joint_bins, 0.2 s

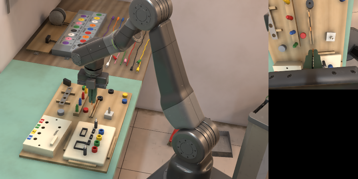R joints -5 37 90 0 53 -115, 543 -24 106, 0 0 -100, -87 -50 0, 2. Torso joints 452. Base. Camera -423 990 1107, 50 -66 -56, -76 -64 8

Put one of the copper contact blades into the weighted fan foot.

112 113 144 128 127 144 0 128 128 128 128
